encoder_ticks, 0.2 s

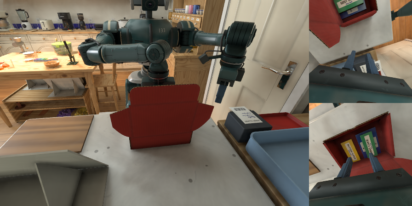R joints 88 9 -80 68 -95 98 -115, 534 -15 131, 0 1 -100, 13 99 1, 50. L joints 94 31 -81 69 -88 104 -83, 557 206 182, -5 -1 -100, -85 53 4, 30. Torso joints 378. Base. Camera 981 -83 448, -83 10 -54, 12 99 1
3053,2150,1138,2816,964,3161,743,50,3121,2406,1130,2837,1042,3230,1102,30,378,0,0,2048

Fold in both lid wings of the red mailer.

3056,2242,1150,2896,976,3180,839,46,3123,2389,1128,2801,1042,3232,1129,30,378,0,0,2048
